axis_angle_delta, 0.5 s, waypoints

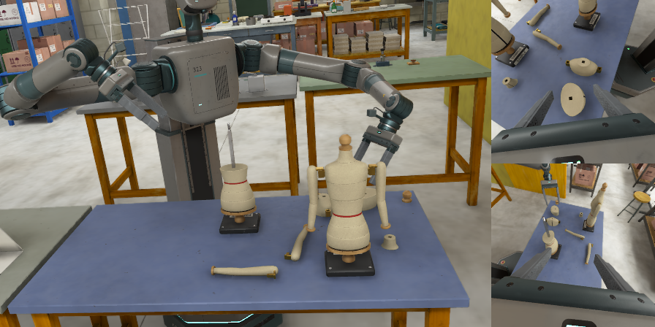R 453 -408 430, 43 51 -74, 77 -64 0, 108. L 671 192 111, -14 -57 -81, -97 23 1, 101. Base. Camera 1615 -989 759, -75 56 -36, 62 77 -10

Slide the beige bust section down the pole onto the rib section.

right position: 0.0 0.0 0.0; rotation: 0.19 -0.60 0.78 0.2
left position: 0.4 -0.4 -7.5; rotation: 0.21 -0.63 0.75 0.8
base: 0.0 0.0 0.0
